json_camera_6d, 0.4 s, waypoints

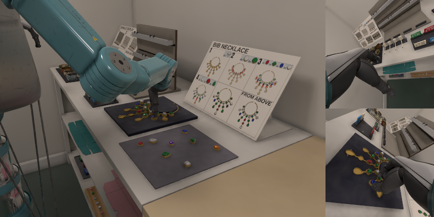R -32 10 951, 0 92 39, -18 -38 91, 13, tips 15 27 124, 16 67 125, 6 43 72. L -602 -273 1109, 0 92 39, -51 33 -80, 96, tips 15 12 123, 21 -106 124, 4 -106 125. Base. Camera 418, 0 -92 -39
{"right": {"position": [-0.032, 0.010, 0.951], "rotation": [-0.984, 0.067, -0.166, -0.179, -0.384, 0.906], "gripper": 0.013, "thumb": [0.015, 0.027, 0.124], "index": [0.016, 0.067, 0.125], "middle": [0.006, 0.043, 0.072]}, "left": {"position": [-0.602, -0.273, 1.109], "rotation": [0.863, 0.198, -0.465, -0.506, 0.333, -0.796], "gripper": 0.096, "thumb": [0.015, 0.012, 0.123], "index": [0.021, -0.106, 0.124], "middle": [0.004, -0.106, 0.125]}, "base": [0.000, 0.000, 0.000]}

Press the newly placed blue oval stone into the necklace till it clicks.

{"right": {"position": [-0.035, 0.003, 0.966], "rotation": [-0.984, 0.066, -0.167, -0.180, -0.383, 0.906], "gripper": 0.013, "thumb": [0.015, 0.027, 0.125], "index": [0.016, 0.067, 0.125], "middle": [0.006, 0.043, 0.074]}, "left": {"position": [-0.602, -0.273, 1.109], "rotation": [0.863, 0.198, -0.465, -0.506, 0.333, -0.796], "gripper": 0.096, "thumb": [0.015, 0.012, 0.123], "index": [0.021, -0.106, 0.124], "middle": [0.004, -0.106, 0.125]}, "base": [0.000, 0.000, 0.000]}
